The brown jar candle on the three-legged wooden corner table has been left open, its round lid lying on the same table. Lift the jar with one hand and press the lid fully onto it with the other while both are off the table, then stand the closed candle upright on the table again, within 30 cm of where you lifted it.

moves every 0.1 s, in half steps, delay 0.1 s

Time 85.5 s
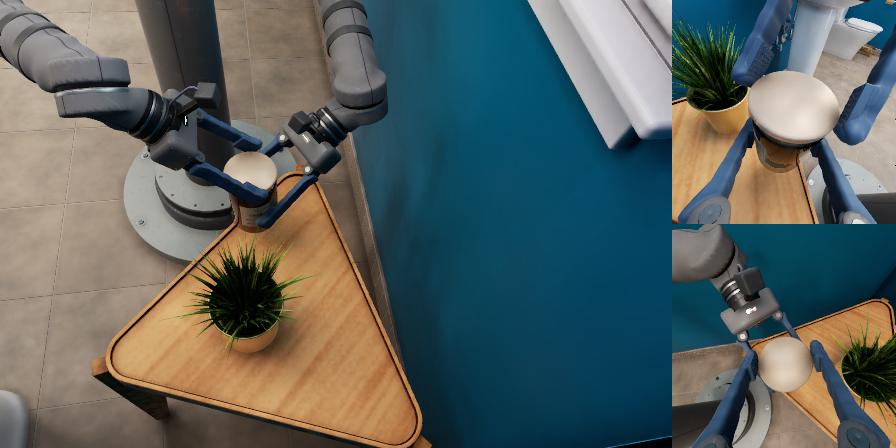C560 R479656364569572511516500401080e373613413 L474676362431555452443500582079e502615471

R499524502
R499528502
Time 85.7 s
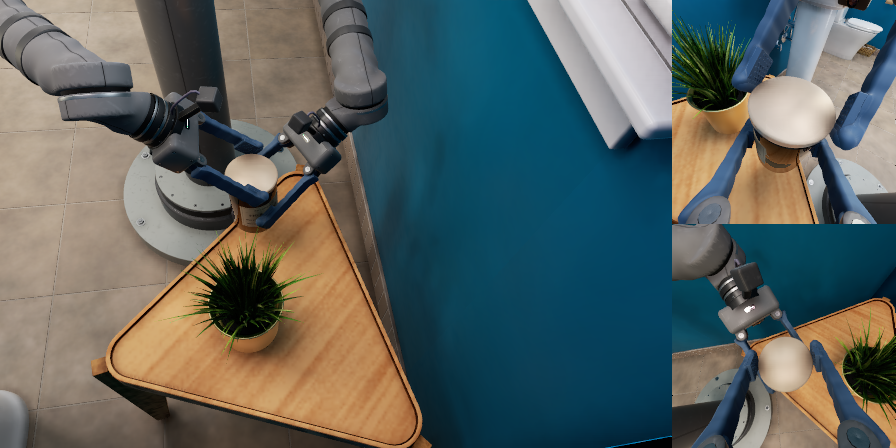C560 R479657364569572511516500401080e373613413 L474676362431555452443500582079e502615471

R500530500
R498530499
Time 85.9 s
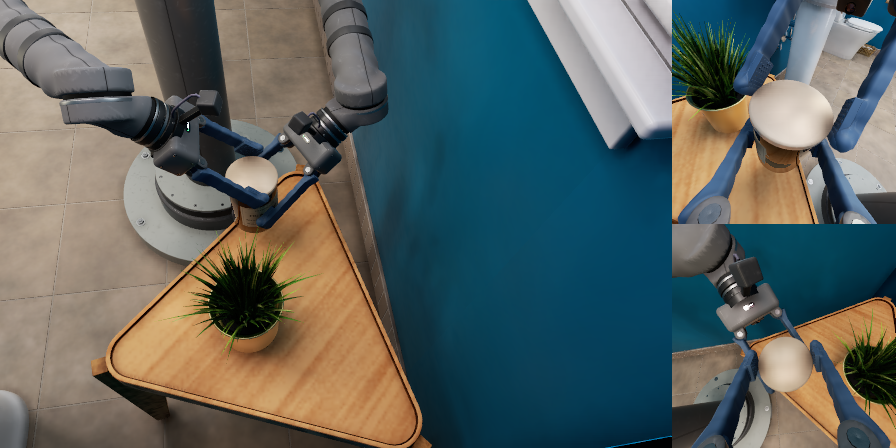C560 R480659364569571511516500401080e373613414 L474677362431555453443499582079e502615471

R498526499499500502500
R498522499
